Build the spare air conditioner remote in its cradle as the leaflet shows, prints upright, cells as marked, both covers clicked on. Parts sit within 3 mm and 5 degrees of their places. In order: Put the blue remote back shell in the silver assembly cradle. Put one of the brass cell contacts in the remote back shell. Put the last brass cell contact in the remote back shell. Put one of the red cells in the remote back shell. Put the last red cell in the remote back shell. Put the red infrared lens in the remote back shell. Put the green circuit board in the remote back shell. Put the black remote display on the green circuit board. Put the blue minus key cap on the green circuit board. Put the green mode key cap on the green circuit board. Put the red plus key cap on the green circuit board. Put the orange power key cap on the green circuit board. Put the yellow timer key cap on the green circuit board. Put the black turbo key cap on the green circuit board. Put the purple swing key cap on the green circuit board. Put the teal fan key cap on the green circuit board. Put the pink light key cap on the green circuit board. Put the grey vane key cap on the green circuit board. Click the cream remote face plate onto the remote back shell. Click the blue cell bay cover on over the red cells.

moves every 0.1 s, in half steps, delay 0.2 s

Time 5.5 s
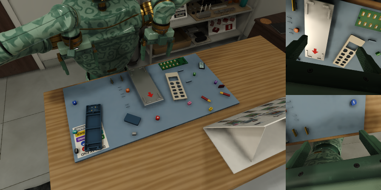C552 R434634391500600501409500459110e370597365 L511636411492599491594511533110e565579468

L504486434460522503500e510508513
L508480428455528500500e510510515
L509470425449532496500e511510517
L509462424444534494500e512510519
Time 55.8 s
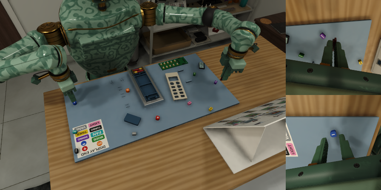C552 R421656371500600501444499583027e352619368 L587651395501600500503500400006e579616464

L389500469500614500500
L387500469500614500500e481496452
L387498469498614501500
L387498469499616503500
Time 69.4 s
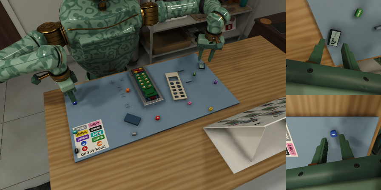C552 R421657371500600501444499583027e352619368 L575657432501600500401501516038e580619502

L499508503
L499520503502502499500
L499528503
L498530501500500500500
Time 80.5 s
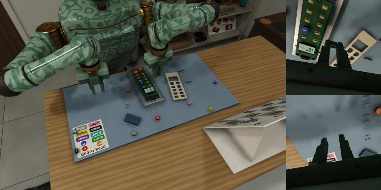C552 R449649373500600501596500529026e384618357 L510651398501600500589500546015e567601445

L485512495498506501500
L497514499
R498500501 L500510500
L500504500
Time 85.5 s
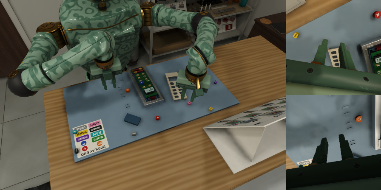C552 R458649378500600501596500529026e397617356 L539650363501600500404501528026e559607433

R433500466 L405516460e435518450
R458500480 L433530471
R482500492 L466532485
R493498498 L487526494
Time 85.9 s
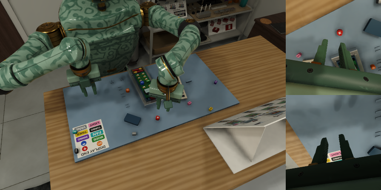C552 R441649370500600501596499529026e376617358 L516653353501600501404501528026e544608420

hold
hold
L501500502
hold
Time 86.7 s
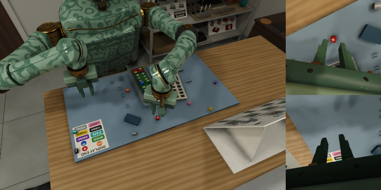C552 R440649369500600501596500529026e373617359 L513658351501600500404501528026e541612417

L501530504500498500500
L501526502
L501518502
L499512503
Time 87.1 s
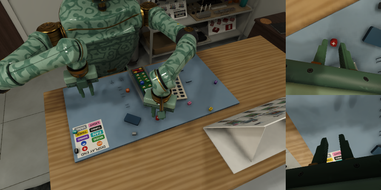C552 R440649369500600501596500529026e373617359 L513664352501600500404501527026e542616417

L501506502498500501483
L500500500
hold
hold
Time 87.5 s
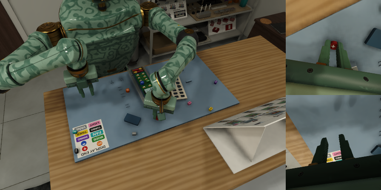C552 R440649369500600501596500529026e373617359 L514666352500600499404501527015e543618417

L499496503500500500493
L499484503
L501466502
L498444501
L497432503500504500500
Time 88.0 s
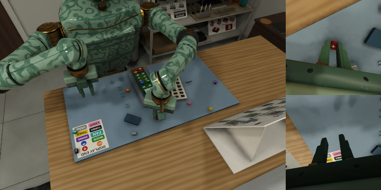C552 R440649369500600501596500529026e373617359 L513665352500600499404500527015e543617417

L494446513500520500500
L492470523502542499500
L488488535502568499500
L482496546500590500500
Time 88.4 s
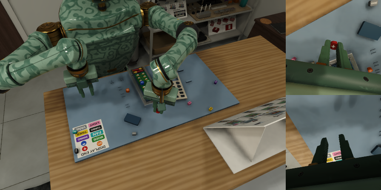C552 R440649369500600501596500529026e373617359 L513653353500600499406501533015e542609418

L480498553500602500500e530496521
L478498554500604500500
L478500554503606501500
L478502554503606501500
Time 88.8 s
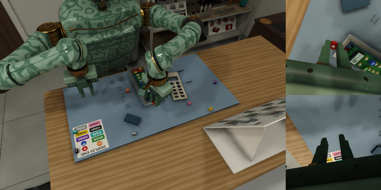C552 R440649369500600501596500529026e373617359 L509652361501600499443501582015e547606422

L478500554502606499500
L478498554500606500500
L478498554500606500500
L478500554503604501500
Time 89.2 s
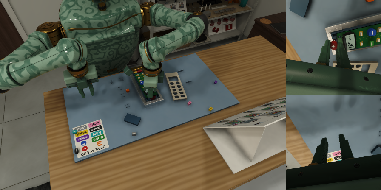C552 R440649369500600501596500529026e373617359 L505652373501600499519501598015e552604427

L480500547502594499500
L485500538500576500500e507498508
L491502525500548500500
L494506513503524501500
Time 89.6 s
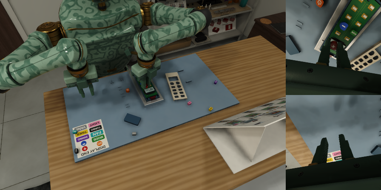C552 R440649369500600501596500529026e373617359 L500652384500600499582501557015e555600431

L498512505
L499514503500502500500
L500510500
hold
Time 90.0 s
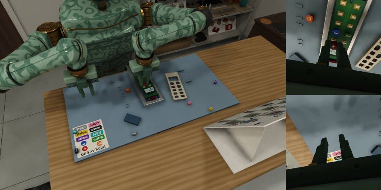C552 R440649369500600501596500529026e373617359 L499653387500600500593500536015e556601431

hold
L499498503
hold
L499500503
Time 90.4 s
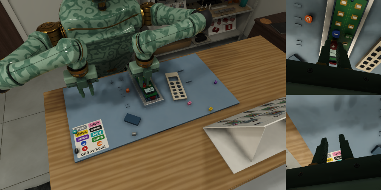C552 R440649369500600501596500529026e373617359 L499655387500600499593500536015e556602431

L499502503500498500500
L499504503
L499504503
L499506503
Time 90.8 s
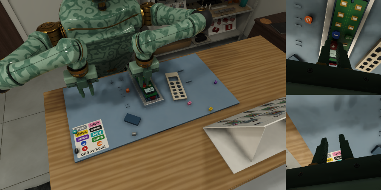C552 R440649369500600501596500529026e373617359 L498655387500600499593500537015e556602431

L501506502
L500506500
L500506500
L499504503
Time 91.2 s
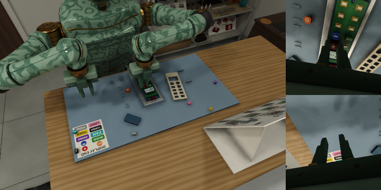C552 R440649369500600501596500529026e373617359 L498657387500600499593501537015e556603431

L499502503
hold
hold
hold
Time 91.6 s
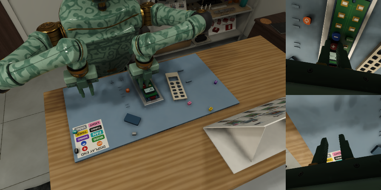C552 R440649369500600501596500529026e373617359 L498658387500600499593501537015e556604431

L500498500500500500515
L500498500500500500507
hold
hold
L499496503
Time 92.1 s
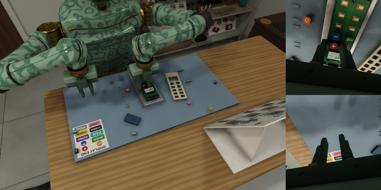C552 R440649369500600501596500529026e373617359 L498658387500600499593500537024e556604431

L499484503
R503498501 L501470502
R512498508 L501468502
R527500515 L504474499
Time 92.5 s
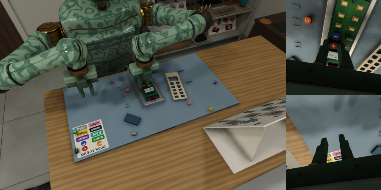C552 R440649369500600501596500529026e373617359 L498656387500600499593500537022e556603431

R551500527e561508487 L521486494500496500500
R574498540 L542496488500494500504
R589498547 L573498478500488500500
R593500550 L595498469499484498500
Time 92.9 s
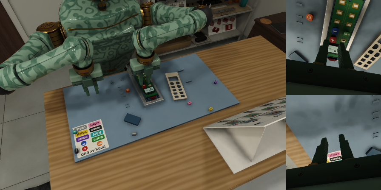C552 R446649372500600501596500529026e380617357 L500651387500600499593500538022e556600432

R593500550 L606498465499484498500
R589504547 L611498461500484500500
R573518538 L611498461498482501500
R551530527 L612498462497482499500
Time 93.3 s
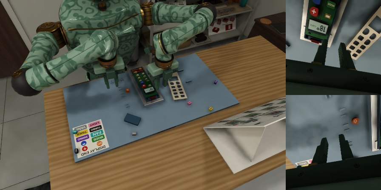C552 R466649382499600500596501529026e403616357 L519651380500600500588500547026e562600438

R527532515 L612498462499482498500
R509526507 L609498461499482498500
R501514502 L608498462499482498500
L604500463499484498500
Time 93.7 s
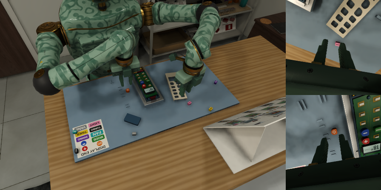C552 R478654387499600500596501529026e416619359 L544651372500600500581500558026e564601441

L581510472499488498500
L555522481499492498500e479492480
Re502508499 L534524487499494496500e478480487
L517518493e490488495
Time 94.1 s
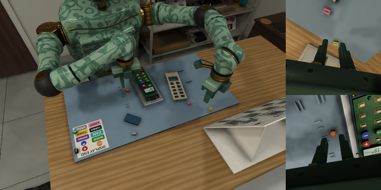C552 R478656387499600500596501529026e416621359 L565652365500600501574500567026e561602437

L506516498
hold
hold
hold
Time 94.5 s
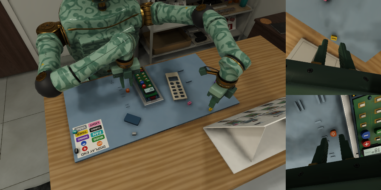C552 R478656387499600500596501529026e416622359 L570657363501600500572499569026e559600435

R499508503
R499520503
R498528501
R498530501
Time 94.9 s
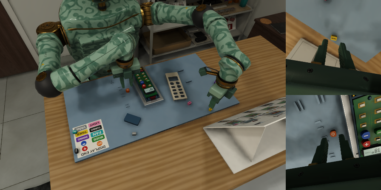C552 R478657388499600500596501529026e416622359 L570657363501600500572499569026e559600435

R499526503
R499518503
R498510501
R498504501
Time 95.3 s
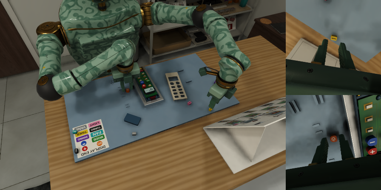C552 R478664388499600500596501529026e416627359 L570658363501600500572499569026e559600435

hold
R501500502
R501500502500500500484
hold
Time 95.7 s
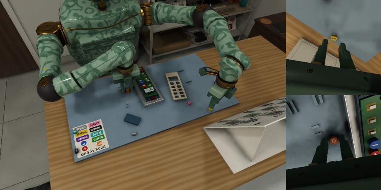C552 R478665388499600500596501529026e415628359 L570657363501600500572499569026e559600435

R498498501
R498498501499500498494
R498496501
R500484500
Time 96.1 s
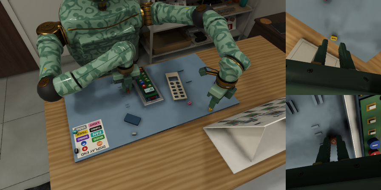C552 R478665388499600500596501529015e415628359 L570658363501600500572499569026e559600435

R501466502
R499444503
R503434501
R518448502501500502500
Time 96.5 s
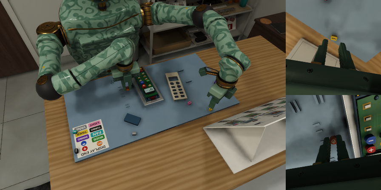C552 R478660388500600500596500529015e415626359 L570658363501600500572499569026e559600435

R536470503501498502500
R560488504500494500500
R579496505499492498500
R584500506497494499500
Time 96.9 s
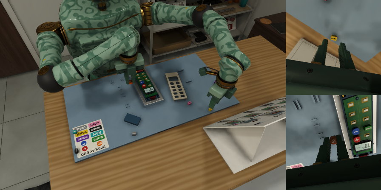C552 R484651388499600501595501530015e420617361 L570658363501600500572499569026e559600435

R578500506497494499500e563496535
R556504506
R533508502499498498500
R513514501
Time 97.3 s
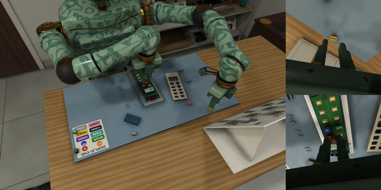C552 R501651389498600500594501535015e434614368 L570657363501600500572499569026e559600435

R503516501
R501512502
hold
hold
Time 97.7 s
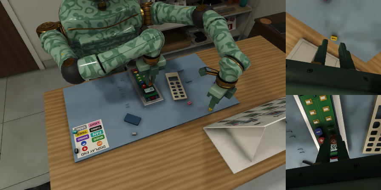C552 R503654388499600500594501535015e437616370 L570658363501600500572499569026e559600435

hold
R498500501500498500500 L499510503500498500500
R497504503 L498520505
R497508503 L498528505
R499508503 L499528503
